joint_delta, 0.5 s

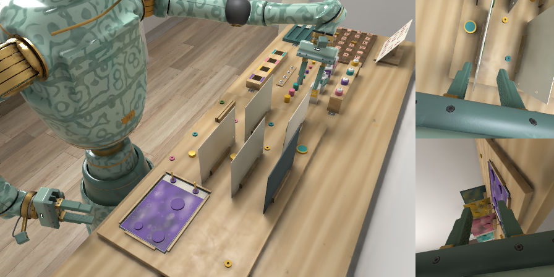R joints -51 18 24 125 140 -39 -7, 279 -317 83, 89 42 -18, -15 -9 -98, 40. L joints 79 36 -46 45 126 -125 -41, 607 348 189, -1 -43 -91, -100 0 1, 41. Torso joints 325. Base. Camera 820 -576 813, -39 61 -69, 86 52 -3

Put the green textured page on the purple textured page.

R505497503502502490493500 L500496500496492506494500 B500500500
